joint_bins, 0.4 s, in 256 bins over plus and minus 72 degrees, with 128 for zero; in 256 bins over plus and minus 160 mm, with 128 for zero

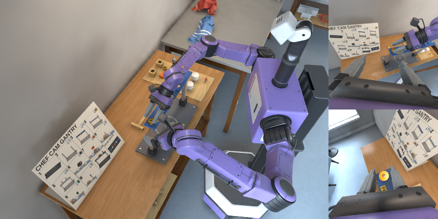R joints 99 8 95 74 67 66 0, 601 150 277, 42 55 -72, 79 -62 0, 41. L joints 144 73 62 94 106 80 -50, 550 315 407, 51 -57 -64, -75 -67 0, 94. Torso joints 688. Camera 488 899 1269, 5 -63 -78, -100 -9 1

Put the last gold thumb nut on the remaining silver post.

139 132 117 129 122 150 149 111 128 128 128 128 128 128 128 255 128
